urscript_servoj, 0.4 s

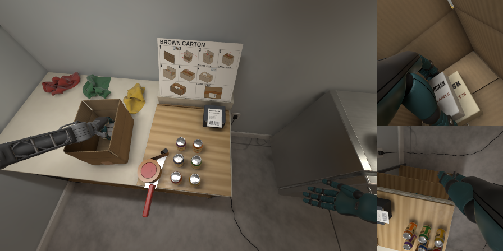R joints -25 40 43 137 86 -99 131, 349 -333 1128, 42 85 -31, -6 -32 -95, 30, tips 56 103 75, 27 143 97, 5 153 102, -18 145 97. L joints 74 73 -117 89 32 -23 76, 511 504 846, 0 0 -100, -98 -21 0, 75, tips 15 -1 126, 23 -91 125, 6 -92 126, -10 -43 56. Torso joints 452. Base. Head 10 62. Camera 223 11 1597, 46 8 -88, 17 -98 0
servoj([-0.4405, 0.6913, 0.7484, 2.3878, 1.5096, -1.7350, 2.2885]) # right
rq_move(176) # right
set_thumb([0.056, 0.103, 0.075]) # right
set_index([0.027, 0.143, 0.097]) # right
set_middle([0.005, 0.153, 0.102]) # right
set_ring([-0.018, 0.145, 0.097]) # right
servoj([1.2936, 1.2798, -2.0436, 1.5559, 0.5663, -0.4088, 1.3225]) # left
rq_move(55) # left
set_thumb([0.015, -0.001, 0.126]) # left
set_index([0.023, -0.091, 0.125]) # left
set_middle([0.006, -0.092, 0.126]) # left
set_ring([-0.010, -0.043, 0.056]) # left
set_torso([0.452])
set_base([0.000, 0.000, 0.0000])
set_head([0.1740, 1.0819])

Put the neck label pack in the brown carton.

rq_move(177) # right
set_index([0.026, 0.142, 0.097]) # right
servoj([1.2943, 1.2799, -2.0441, 1.5560, 0.5679, -0.4090, 1.3216]) # left
rq_move(43) # left
set_thumb([0.015, 0.002, 0.126]) # left
set_index([0.023, -0.094, 0.125]) # left
set_middle([0.006, -0.095, 0.126]) # left
set_ring([-0.010, -0.042, 0.056]) # left
set_base([0.000, 0.000, 0.0002])
